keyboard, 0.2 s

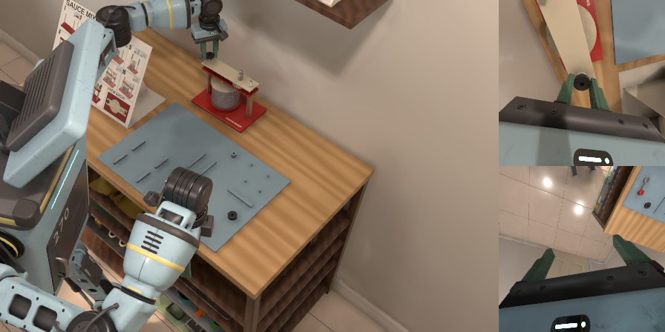R -70 1052 635, 0 100 0, 15 -1 99, 110. L -74 1261 1524, 0 100 -1, -93 0 -36, 28. Base. Camera 1450, 4 77 63, 100 -5 0

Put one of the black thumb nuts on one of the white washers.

L> f4 x9
